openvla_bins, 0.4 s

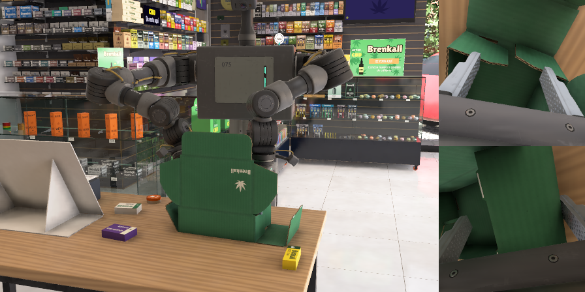R -81 146 1416, 24 91 -35, -83 38 42, 110. L 120 168 1337, 1 98 18, -30 18 -94, 77. Base. Camera 494, -1 -98 -18

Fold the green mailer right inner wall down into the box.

127 125 118 107 139 110 255 128 129 128 128 129 128 169 128 128 128
